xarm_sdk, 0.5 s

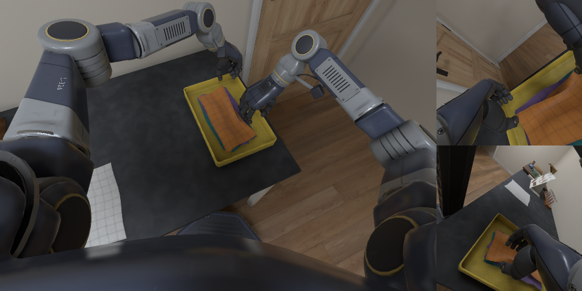R 467 -81 117, 0 -1 -100, -50 87 -1, 36, tips 15 22 124, 21 72 126, 4 73 125, -13 73 122, -28 75 109. L 633 28 118, -7 12 -99, -49 86 14, 36, tips 15 -22 125, 21 -73 126, 4 -72 126, -13 -73 122, -27 -75 109. Base. Head 6 64. Camera 97 6 652, 43 4 -90, 10 -99 0
right.set_servo_cartesian([467.1, -81.2, 117.0, -179.7, -0.1, -150.3])
right.set_gripper_position(317)
right.move_thumb(14.6, 21.5, 124.0)
right.move_index(20.8, 71.9, 125.6)
right.move_middle(3.7, 72.7, 125.4)
right.move_ring(-12.8, 72.8, 121.8)
right.move_little(-27.8, 74.6, 109.1)
left.set_servo_cartesian([632.8, 27.8, 117.8, 171.9, -0.2, -150.5])
left.set_gripper_position(318)
left.move_thumb(14.9, -21.5, 124.6)
left.move_index(21.1, -72.5, 125.7)
left.move_middle(3.8, -72.4, 125.6)
left.move_ring(-12.8, -73.1, 121.9)
left.move_little(-27.5, -74.7, 109.2)
base.move(0.0, 0.0, 0.0)
head.move(5.8, 64.2)

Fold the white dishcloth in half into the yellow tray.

right.set_servo_cartesian([467.3, -82.6, 116.5, -179.8, -0.1, -150.3])
right.set_gripper_position(315)
right.move_thumb(14.7, 21.3, 124.1)
right.move_index(20.8, 71.6, 125.6)
right.move_middle(3.7, 72.8, 125.3)
right.move_ring(-12.8, 72.0, 121.7)
right.move_little(-27.7, 74.0, 109.1)
left.set_servo_cartesian([633.2, 26.5, 117.4, 171.8, -0.2, -150.5])
left.set_gripper_position(320)
left.move_thumb(15.5, -21.3, 124.7)
left.move_index(21.1, -72.6, 125.6)
left.move_middle(3.9, -72.4, 125.5)
left.move_ring(-12.8, -73.2, 121.9)
left.move_little(-27.4, -74.9, 109.2)
base.move(-21.7, 33.4, 2.0)
head.move(5.8, 64.1)
